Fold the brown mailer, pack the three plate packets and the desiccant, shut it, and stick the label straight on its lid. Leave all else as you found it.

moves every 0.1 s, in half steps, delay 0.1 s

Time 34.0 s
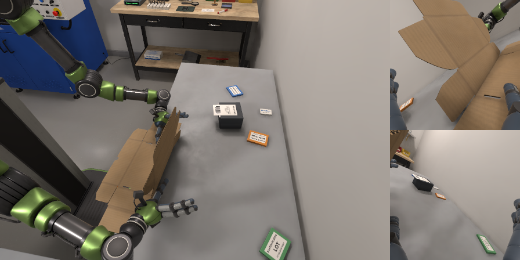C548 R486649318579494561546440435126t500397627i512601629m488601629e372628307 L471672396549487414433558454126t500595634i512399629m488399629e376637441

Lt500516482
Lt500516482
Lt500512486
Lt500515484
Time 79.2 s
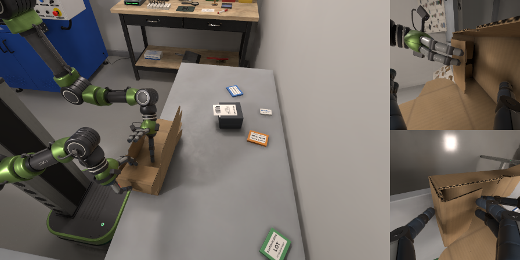C548 R436671342540585533505461592074t500454645i512546647m488545647e333641328 L446664362492524403520596522126t500590638i512399629m488399629e364640432

R500506500496502503500t500507500i500499500m500493500 Lt500520479
R502512502488504504500t500512500i500500499m500488500 Lt500520479
R504516501478508505500t500512500i500500499m500488500 Lt500520479
R504520503473510506500t500499500i500499500m500488500 Lt500520479
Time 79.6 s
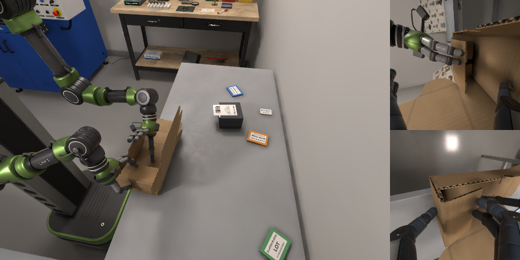C548 R436672342539587530507464593065t500460646i512548646m488537647e333641328 L446664362492524403520596522126t500590638i512399629m488399629e364640432

R504520503471512506500t500503499i500495501m500499499 L494514497t500520479
R504522503471512508500t500504499i500495501m500498499 L494506497493502507500t500519479
R506522501473510508500 L494492497493504507500t500520479
R504518499 L494470497493506507500t500519479
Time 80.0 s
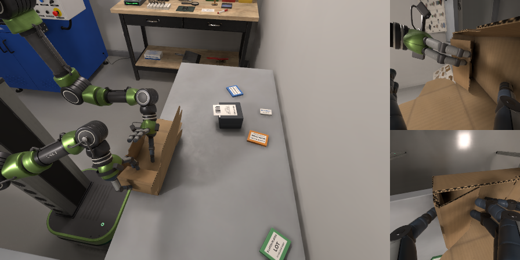C548 R436674342538591514514479597061t500461645i512545646m488535646e336641330 L446663362491523403520596521126t500591637i512399629m488399629e364640432

R502516498t500506500i500495500m500497500 L497448496489506508500t500518480
R497508496t500506500i500494500m500496500 L505420493479506507500t500514484
R496506497t500505500i500494500 L510406487469504508500t500509491
R496506497t500506500i500493500m500495500 L515402480461502509500t500502497
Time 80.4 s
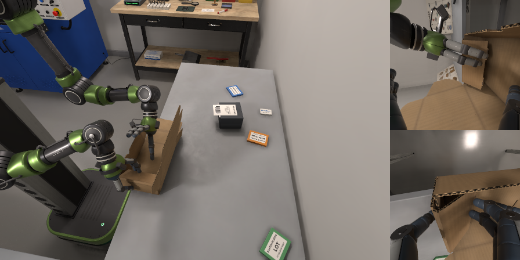C548 R437676341537593508516485598054t500465645i512541647m488532646e338641331 L447655361488517402517598514126t500604626i512399629m488399629e366640432

R497506496t500507499i500493499m500495500 L518410471457498512500t500501499
R497508494t500508498i500492499m500494499 L516426457455498512500
Rt500509498i500492499m500493499 L511446444455498512500
R497508496t500509499i500492500m500492499 L503464433455498512500
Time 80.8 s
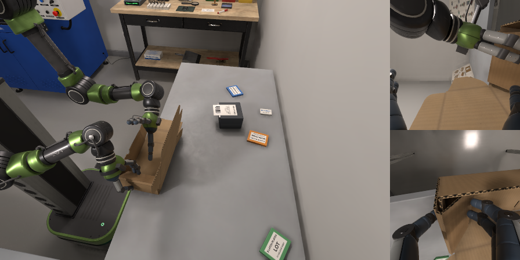C548 R437677340537593508516485598046t500470644i512536646m488529646e338641331 L449641356488493401511599492126t500602628i512399629m488399629e370638431

R497506496t500509499i500492499m500492499 L498476426461498509500
R497508496t500510499i500492499m500491499 L492490422469498508500
R497508496t500510498i500491499m500490498 L488502423480498505500
R497508496t500511498i500490499m500489498 L487516433
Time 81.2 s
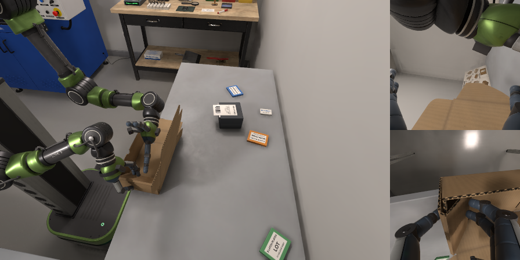C548 R437678340537593508516485598039t500474644i512533646m488526646e337641330 L450637344489473404506596472126t500602628i512399629m488399629e372638429

R497508496t500509498 L489524449496498501500
R497508496t500507499i500492499m500490498 L492534469
R497508496t500504500i500494499m500493499 L494538485
R497508494t500502500i500496499m500494499 L497540494
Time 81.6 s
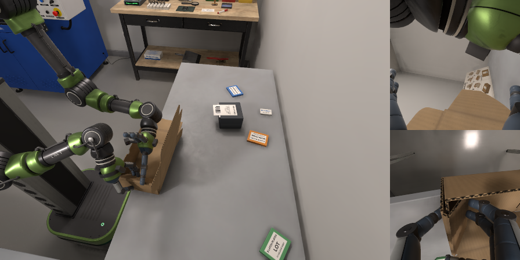C548 R437678339537593508516485598036t500476644i512532646m488526646e337641330 L448641336490469405505595469126t500602628i512399629m488399629e372637426

R497510494t500501500i500497499m500495499 L498536498
Rt500500501m500496499 L498532498t500504497
Ri500497500 L498528498t500508493
R497508494t500501500 Lt500512490
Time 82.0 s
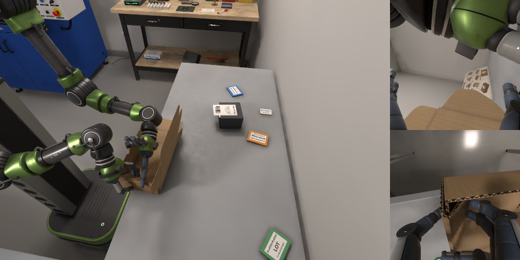C548 R437678339537592509515485598038t500474645i512533646m488527646e337641330 L448644336490469405506595468126t500593635i512399629m488399629e373637426

L498520498t500516486
Lt500519484
Rt500501500 Lt500521481
Lt500522479
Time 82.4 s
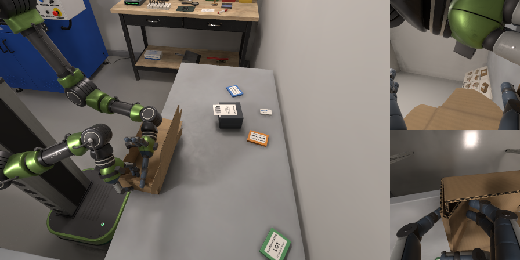C548 R437678339537592509515484598039t500474645i512533646m488527646e337641330 L448645336490469405506595468126t500592636i512399629m488399629e373637426

Rt500503500i500495500m500493499 Lt500523477
Rt500511497i500489498m500487497 Lt500523475
Rt500516494i500484497m500482495 Lt500523474
R497510492t500516494m500482495 Lt500524473
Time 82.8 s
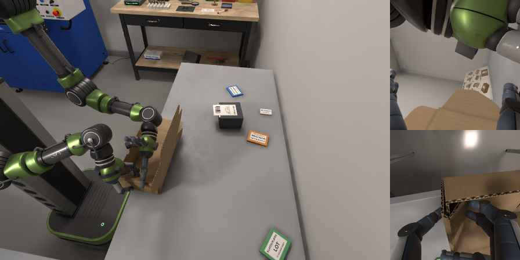C548 R436678339537592509516484598036t500476645i512532646m488526646e337641330 L448644336490469406506594468126t500596634i512399629m488399629e373637426

Rt500517494i500483496m500480494 Lt500521475
R497510490t500517494i500482496m500479494 Lt500520477
Rt500517494 Lt500518479
R496510488t500518493i500481495m500478493
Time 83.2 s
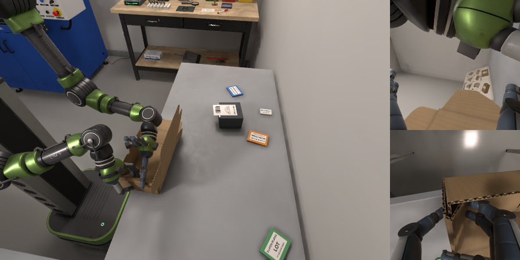C548 R436679339537592509515484598033t500478644i512531646m488526646e337641330 L448644335490468406506594467126t500598632i512399629m488399629e373637425

R496510488 Lt500516481
R496510488t500518493i500480495m500476492 Lt500516481
R496510486t500519493i500479494m500475492 L498522500t500515483
Lt500514484
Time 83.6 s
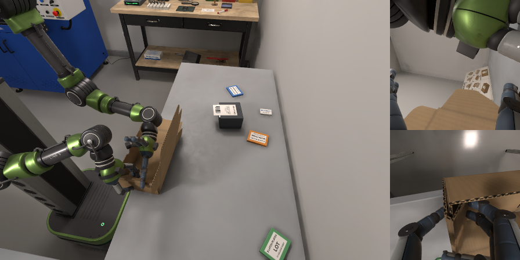C548 R436679338537592509515484598032t500479644i512531646m488526646e336641330 L448644336490468406506594468126t500595634i512399629m488399629e373637425

R496510486t500520492i500478494m500474491 Lt500513484
R496510486 Lt500516483
Lt500517482
R496510486
